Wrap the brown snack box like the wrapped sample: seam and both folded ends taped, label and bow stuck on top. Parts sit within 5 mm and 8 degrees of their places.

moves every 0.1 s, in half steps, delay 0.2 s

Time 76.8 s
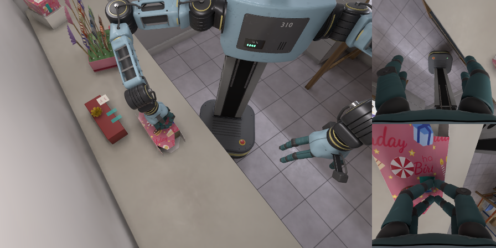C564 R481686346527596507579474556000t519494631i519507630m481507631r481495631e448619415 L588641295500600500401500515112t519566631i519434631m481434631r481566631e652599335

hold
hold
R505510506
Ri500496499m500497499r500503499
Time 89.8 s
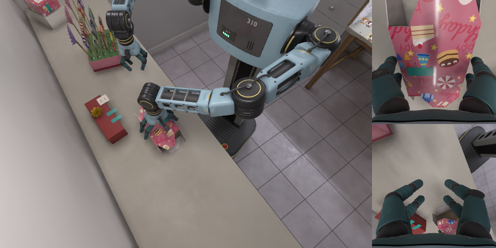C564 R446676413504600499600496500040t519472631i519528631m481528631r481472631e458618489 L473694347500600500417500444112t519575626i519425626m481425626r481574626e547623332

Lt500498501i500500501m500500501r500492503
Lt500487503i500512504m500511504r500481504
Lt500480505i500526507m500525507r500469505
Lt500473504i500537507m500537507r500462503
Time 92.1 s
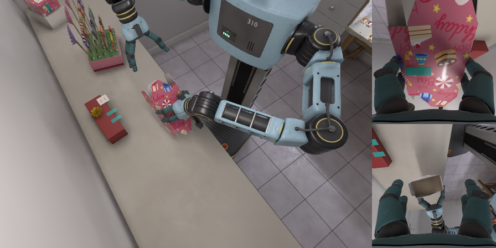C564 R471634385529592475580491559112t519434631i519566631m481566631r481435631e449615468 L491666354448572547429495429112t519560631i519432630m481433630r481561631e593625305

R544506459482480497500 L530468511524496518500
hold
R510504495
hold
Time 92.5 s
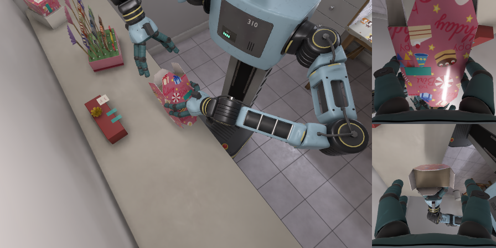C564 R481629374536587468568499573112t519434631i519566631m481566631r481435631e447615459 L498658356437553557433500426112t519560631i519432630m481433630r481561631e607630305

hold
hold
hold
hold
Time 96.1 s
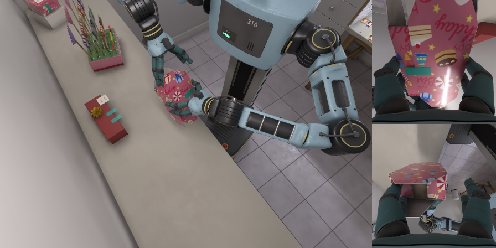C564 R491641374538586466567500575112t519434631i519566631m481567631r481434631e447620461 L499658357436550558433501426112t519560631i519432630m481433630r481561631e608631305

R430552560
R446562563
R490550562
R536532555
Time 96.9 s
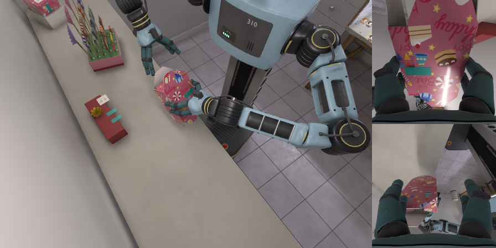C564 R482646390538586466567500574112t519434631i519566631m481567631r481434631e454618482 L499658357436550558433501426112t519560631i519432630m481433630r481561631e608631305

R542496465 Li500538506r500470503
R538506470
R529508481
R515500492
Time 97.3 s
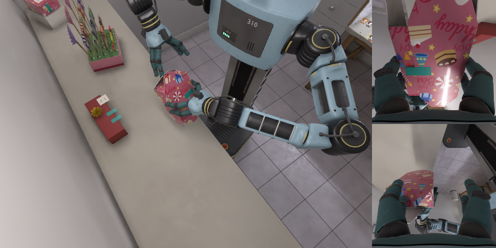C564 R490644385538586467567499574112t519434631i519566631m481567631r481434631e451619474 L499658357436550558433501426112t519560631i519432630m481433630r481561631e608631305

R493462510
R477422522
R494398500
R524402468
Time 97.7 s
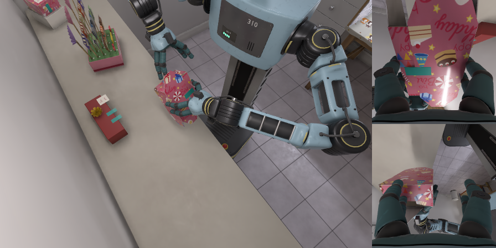C564 R493644383538586466567500575112t519434631i519566631m481567631r481434631e449619471 L499658357436550558433501426112t519560631i519432630m481433630r481561631e608631305

R545438447
R550478446
R539516461
R525538480
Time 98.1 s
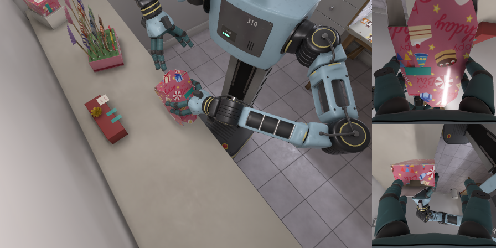C564 R494629380538586466567500575112t519434631i519566631m481566631r481434631e447615462 L499658357436550558433501426112t519560631i519432630m481433630r481561631e608631305

R501544504
R480542523
R471538529
R473538527
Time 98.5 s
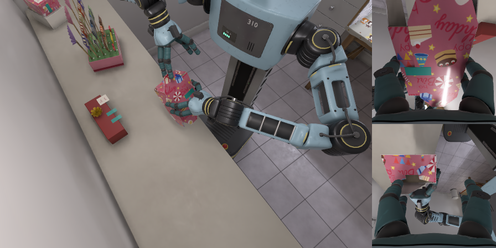C564 R498633375538586467566499575112t519434631i519566631m481566631r481434631e447616457 L499658357436550558433501426112t519560631i519432630m481433630r481561631e608631305

R482542518
R493542510
R498532506
R499512504t500506500i500494500m500494500r500506500
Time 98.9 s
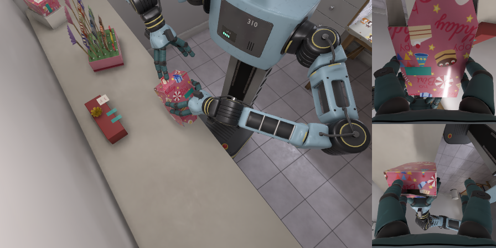C564 R494640379538586466567500575112t519434631i519566631m481566631r481434631e448619465 L499658357436550558433501426112t519560631i519432630m481433630r481561631e608631305

R484468512t500512500i500488500m500488500r500512500
R471430521r500512500
R473430519t500510499i500490499m500489499r500511499 Li500539506m500537506r500471503
R486456512t500502500i500500499m500499500r500501500
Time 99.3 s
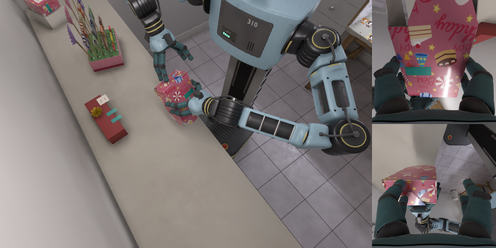C564 R492642380538586466567499575105t519439632i519561632m481562632r481438631e448620467 L499658357436550558433501426112t519560631i519432630m481433630r481561631e608631305

R496482505t500503501i500495501m500495501r500505501
Rt500504500i500496500m500496500r500505500
Rt500504500m500496500r500504500
Rm500497499r500503499
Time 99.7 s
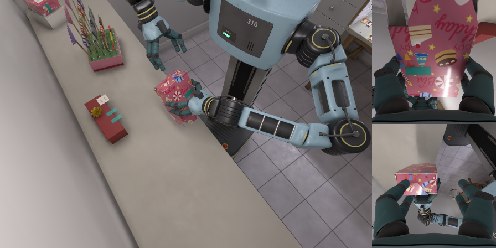C564 R489634382538586466567500575090t519447632i519554631m481554631r481446631e449617468 L499658357436550558433501426112t519560631i519433630m481433630r481561631e608631305

Ri500498500m500499500r500502500
R489508501501502504500t500503500i500495500m500495500r500506500
R465524498503504509500t500509500i500490500m500491500r500510500
R440540492504508514500t500511500i500489500m500489500r500512500
R423548485506508516500t500511500i500489500m500489500r500511500
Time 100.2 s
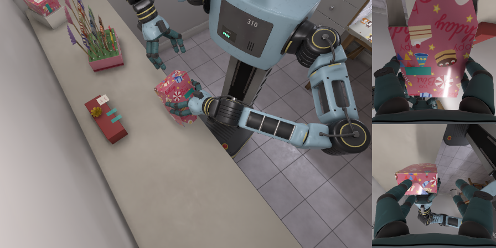C564 R488634382538586466567500574080t519451632i519548631m481549631r481452631e449617468 L499658357436550558433501426112t519560631i519433630m481433630r481561631e608631305

R409554477506510521500t500504500i500496500m500496500r500505500
R397556467508512523500t500505500i500495500m500495500r500504500e495506475
R388560454509514526500t500502499r500503499e492506462
R382562442508514529500t500504499i500494499m500494499r500506499
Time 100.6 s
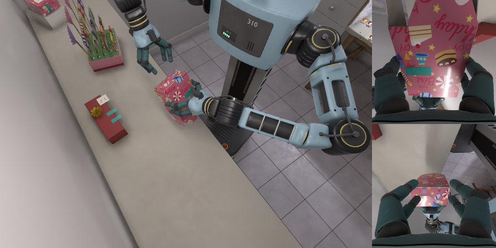C564 R477641380530590468570503572057t519463632i519537631m481538631r481464631e449619468 L499658357436550558433501426112t519560631i519433630m481433630r481561631e608631305

R378566432507516531500i500497500m500497500r500503500
R380572427509516532500t500501500i500500499m500499500r500499500
R387576424507516531500t500499500i500502500
R399580426508514529500
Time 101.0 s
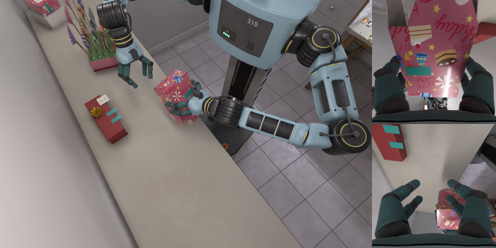C564 R457651371514594471574510567050t519467631i519533631m481533631r481468631e447620461 L499658357436550558433501426112t519560631i519433630m481433630r481561631e608630305

R414584431506514529500i500501500
R432586440505512526500
R450588452503510524500
R463588462503508520500
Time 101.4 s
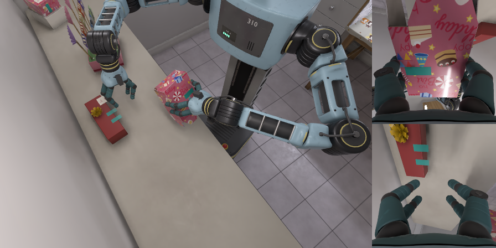C564 R439664359498597475577517562052t519466631i519534631m481534631r481466631e447623449 L499658357436550558433501426112t519560631i519433630m481433630r481561631e608630305

R477572472500506515500
R490544484 Li500540506r500472503
R497520495
hold
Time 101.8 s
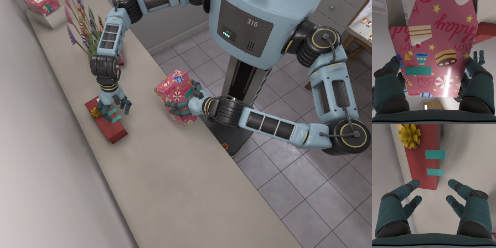C564 R431678352486597478578524558052t519466631i519534631m481534631r481466631e448628441 L499658357436550558433501426112t519560631i519433630m481433630r481561631e608630305

hold
hold
R502524501502502501500
R500548500
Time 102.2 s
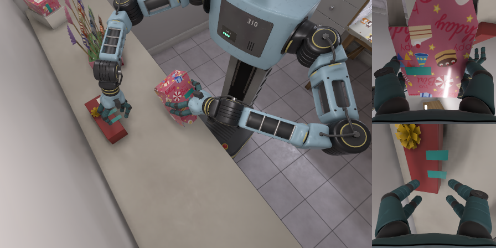C564 R431681352484596477578526558052t519466631i519534631m481534631r481466631e449629440 L499658357436550558433501426112t519561631i519433630m481433630r481561630e608630305

R501558498
R499548498t500501500i500499500m500499500r500501500
R497528497t500504500i500494500m500493499r500506500
R497512497i500496500m500496500r500504500
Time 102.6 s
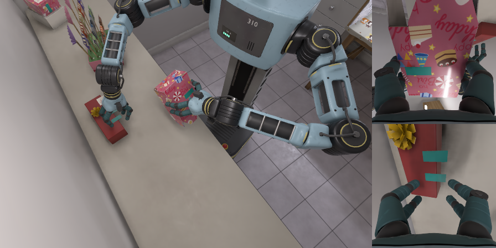C564 R430687351484596479578525557052t519466631i519534631m481534631r481466631e449631439 L499658357436550558433501426112t519561631i519433630m481433630r481561630e608630305

R497500497i500495500m500495499r500505500
R497492497t500504500i500497500m500498500
R496486499t500503500i500495500m500495500r500504500
R498484499t500504500m500497500r500504500
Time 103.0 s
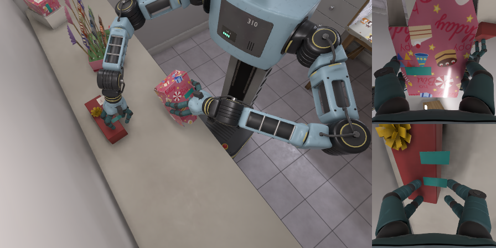C564 R430691351484596479578525557045t519469631i519530631m481529631r481470631e450632438 L499658357436550558433501426112t519561631i519433630m481433630r481561630e608630305

R500486500t500502500i500496500m500496500r500504500
R501490502t500504500i500493499m500494499r500507499
Rt500501500i500499500m500499500r500501500
R505496504t500504500i500494499m500494499r500506499
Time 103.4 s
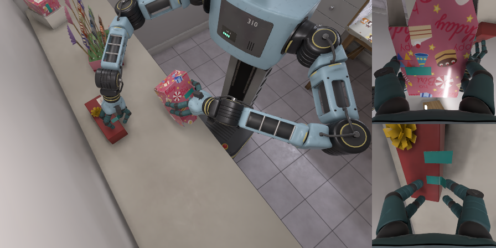C564 R429689350484596478578526557037t519473631i519526631m481526631r481474631e450631438 L499658357436550558433501426112t519561631i519433630m481433630r481561630e608630305

R505498504t500504501i500498501m500498501r500502501
R507500504t500502500i500497500m500497500r500503500
Rt500505498i500492498m500493498r500507498
R507500504t500506500i500496500m500496500r500504500
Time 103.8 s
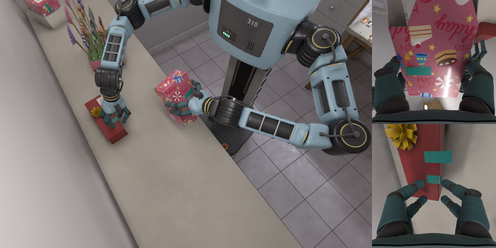C564 R429688350484596478578526557028t519477631i519521631m481521630r481479630e450631438 L499658357436550558433501426112t519561631i519433630m481433630r481561630e608630305

R507500506t500503499i500496499m500497499r500503499
R507500506t500502501i500498501m500499501r500501501
R507500506t500499501i500501501m500502501r500498501
R507500506t500503499i500496499m500497499r500503499
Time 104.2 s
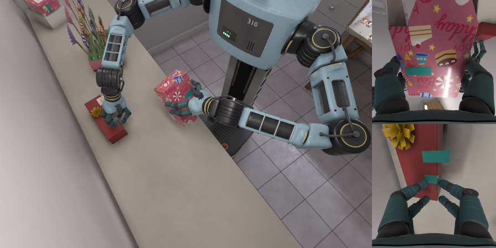C564 R430688351484596478578526557018t519482631i519517630m481517630r481483630e450631439 L499658357436550558433501426112t519561631i519433630m481433630r481561630e608630305

R507502506t500504501i500497501m500497501r500503501
R507502506t500505500i500496500
R507500504i500497501m500498501r500503501
R507500504t500505500i500496500m500496500r500504500
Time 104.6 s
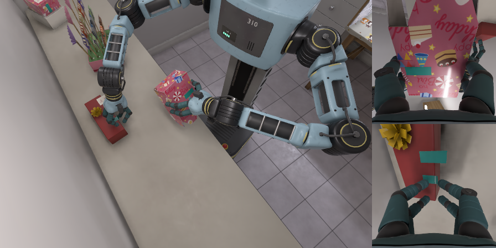C564 R431689351484596478578526557014t519484630i519514630m481516630r481484630e449632439 L499658357436550558433501426112t519561631i519433630m481433630r481561630e608630305

R507500504t500501499i500498499m500498499r500502499
R507500506t500505498i500493497m500493497r500507497
Rt500501499i500498499m500498499r500502499
Rt500504499i500494498m500494498r500506498
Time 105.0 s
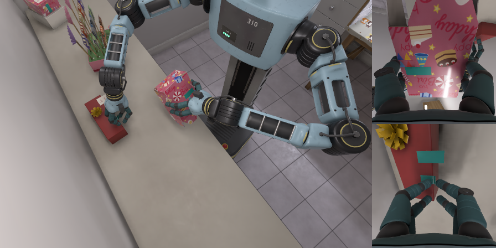C564 R432689352484596478578526557006t519489631i519511631m481512631r481488631e449632440 L499658357436550558433501426112t519561631i519433630m481433630r481561630e608630305

Rt500504499i500495498m500495498r500505498
Rt500501502i500499502m500499502r500501502
Rt500497501i500499502m500500502r500500502
Rt500496501i500504502m500500502r500500502
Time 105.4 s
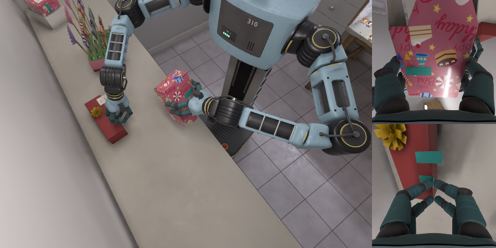C564 R432689352484596478578526557000t519492629i519507629m481507629r481493629e449632441 L499658357436550558433501426112t519561631i519433630m481433630r481561630e608630305

Rm500497501r500503501
Rt500502499i500498499m500499499r500501499
Rt500506498i500491497m500494497r500506497
Rt500507498i500490496m500493496r500507496
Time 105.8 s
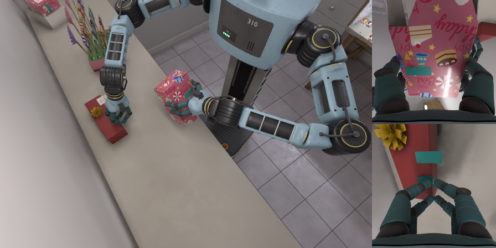C564 R432689352484596478578526557004t519489631i519508631m481508631r481492631e449632441 L499658357436550558433501426111t519561631i519433630m481433630r481561630e608630305

Rm500494497r500506497
hold
hold
R499498498t500507497i500489495m500490495r500510495
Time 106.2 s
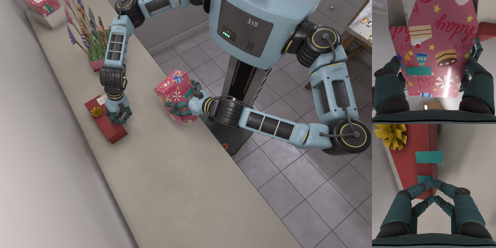C564 R432689352484596478578526557000t519492630i519505630m481506630r481494630e449632441 L499658357436550558433501426111t519561631i519433630m481433630r481561630e608630305

R495496496t500510495i500483491m500484491r500516491
R492492493
R492488493t500510495 Li501541506m501537506
R492480493r500516492
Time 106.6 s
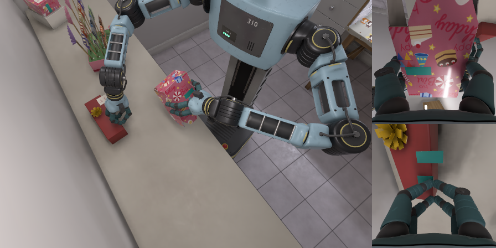C564 R432689352484596478578526557000t519493630i519505630m481506630r481494630e449632440 L499658357436550558433501426111t519561631i519433630m481433630r481561630e608630305

R493468496
R500444500
R507424504
R510434507
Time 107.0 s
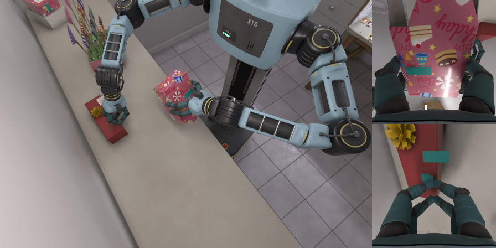C564 R430686351484596479578526557000t519493630i519504630m481505629r481495630e449631439 L499658357436550558433501426111t519561630i519434630m481434630r481562630e608630305

hold
hold
hold
hold
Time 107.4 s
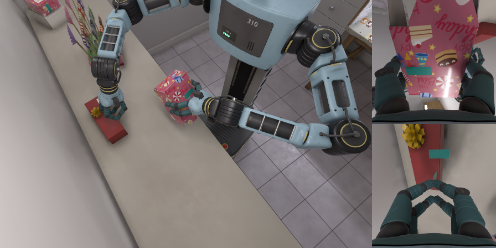C564 R431676351484596478578526557000t519493630i519504630m481505629r481495630e449627439 L499658357436550558433501426111t519561630i519434630m481434630r481562630e608630305

hold
R507468504499482498500
R514438508497462495500
R525412516494446492500
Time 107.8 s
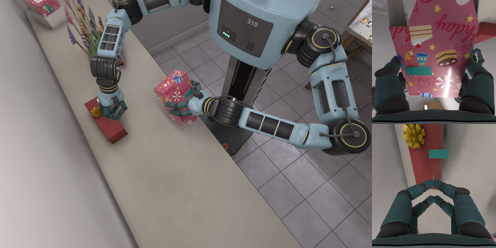C564 R431676351484596478578526557000t519493630i519504630m481505629r481495630e449627439 L499658357436550558433501426111t519561630i519434630m481434630r481562630e608630305

R537402524492436491500e492464535
R553394532488426490500e492470539
R568388539484418491500e494472548
R582384545478410491500
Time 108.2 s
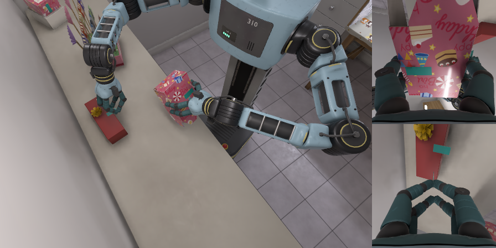C564 R434665353494596473562525574000t519493630i519504630m481505629r481495630e448623443 L499658357436550558433501426111t519561630i519434630m481434630r481562630e608630305

R595384551473406492500
R604388556466404494500
R613394557462406495500
R617408556459410498500
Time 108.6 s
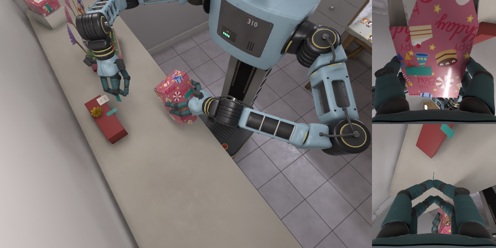C564 R446647359513593464523532592000t519493630i519504630m481505629r481495630e447619452 L499658357436550558433501426111t519561630i519434630m481434630r481562630e608630305

R618422552457416498500
R616444545456424499500
R612466538458432500500 Lt499475504i501540506m501536506
R598500523460442501500
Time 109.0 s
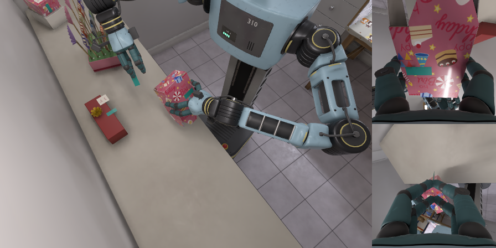C564 R465631368534583456478552582000t519493630i519504630m481505629r481495630e447618460 L499658357436550558433501426111t519561630i519434630m481434630r481562630e608630305

R581526509463450499500
R553530503473466498500
R529520500
hold
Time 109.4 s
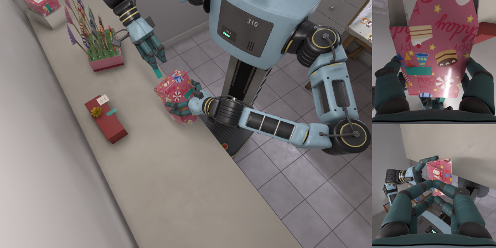C564 R482628372549573453452568556000t519493630i519504630m481505629r481495630e448621466 L499658357436550558433501426112t518561630i519434630m481434630r481562630e608630305

hold
hold
hold
R509516497501498502500t500507497i500488494m500488494r500512494
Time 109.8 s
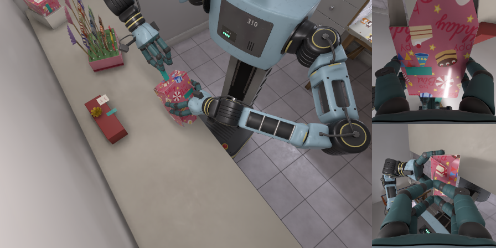C564 R485631372553570452449571548000t519493630i519504630m481505629r481495630e449623468 L499658357436550558433501426112t518561630i519434630m481434630r481562630e608630305

R515530492t500505498i500491496m500491496r500509496
R516534490506498508500t500504499i500493497m500493497r500507497
R511530493509498511500t500503499i500494498m500494498r500506498
R506522500517498520500i500495498m500495498r500505498
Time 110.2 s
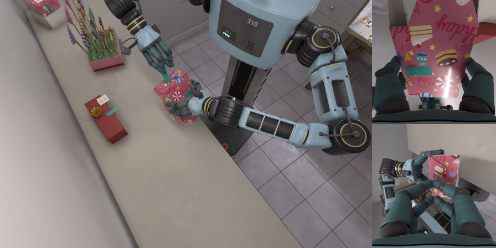C564 R486634371553571453448571548000t519493630i519504630m481506630r481494630e449624467 L499658357436550558433501426112t518561630i519434630m481434630r481562630e608630305

R501518504524500526500t500503499m500496498r500504498
R498512506530498532500t500502499i500496498
R499508504536496532500r500503498e491470426
R500502500538494532500m500497498e494466417
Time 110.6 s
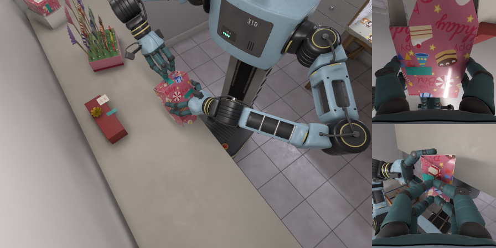C564 R486638371545580461440560554000t519492630i519505630m481506630r481494630e448624462 L499658357436550558433501426112t518561630i519434630m481434630r481562630e608630305

R503500497539492530500i500497499m500497499r500503499
R503498497532494526500
R504500499525494520500
R504504499515496513500
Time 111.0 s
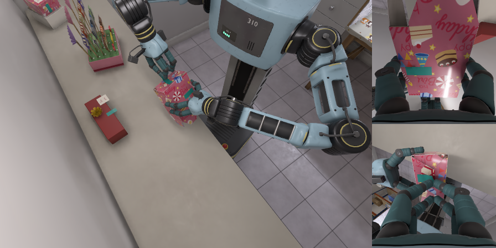C564 R486639371531593481430536561000t519492630i519505631m481507630r481493630e447619450 L499658357436550558433501426112t518561630i519434630m481434630r481562630e608630305

R506512500t500502500
R509524497
R512534495
R510528495
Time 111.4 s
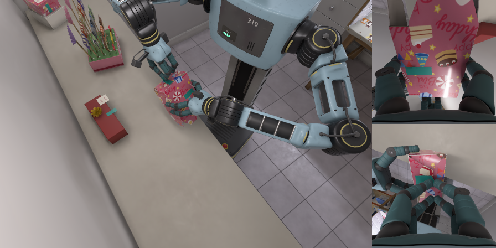C564 R486640371525596490426526563000t519492630i519505631m481507630r481493630e447617442 L499658357436550558433501426112t518561630i519434630m481434630r481562630e608630305

hold
R507510498500500500500
R506508500
hold
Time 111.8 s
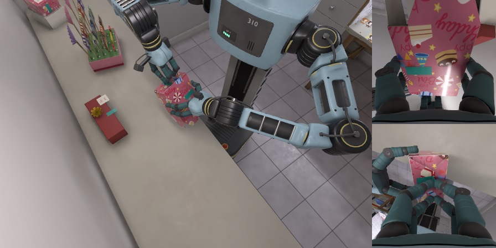C564 R487643370524596490426525563000t519494629i519507631m481507630r481493630e447618442 L499659357437551558433501426112t518561630i519434630m481434631r481562630e608630305

Rt500498501r500503499
Rt500499501i500497499m500499500r500501500
Rt500499500i500499500m500501500r500501500
Rt500497500i500502500m500502500r500498500 Lt500474504i500539506m500534506
Rm500502500r500498500
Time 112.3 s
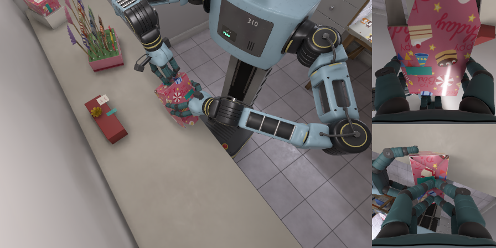C564 R487644370524596489427525563000t519495629i519508631m481507630r481493630e447618441 L499659357437552558433501426112t518561630i519434630m481434631r481562630e608630305

Rt500497501
hold
R501506502t500496503
R498506506t500495503
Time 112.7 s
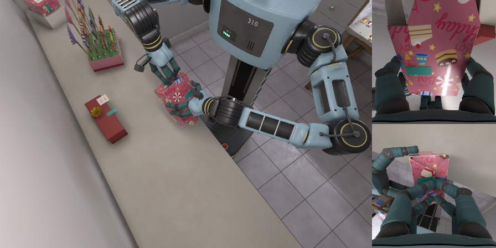C564 R487644369524596490426525563000t519495627i519510632m481509631r481492631e447618441 L499658357437551558433501426112t519561630i519433630m481434631r481562630e608630305

R498506508t500488504i500507499m500505500r500494500
Rt500484504i500508499m500506500
Rt500482504i500508499
R501504502t500480505i500508499r500497500
